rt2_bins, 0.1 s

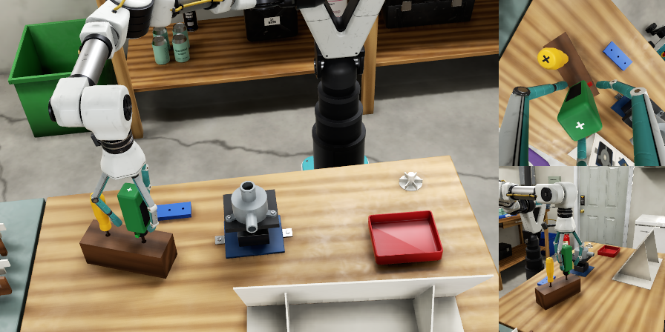R 640 -501 145, -1 -1 -100, -21 98 -1, 67, tips 0 -40 200, 35 20 200, -35 20 200. Camera 1637 -219 1198, -73 -3 -68, 4 100 -8

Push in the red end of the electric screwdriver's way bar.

0 130 127 123 128 128 128 156 128 128 128 128 128 128 128 128 128
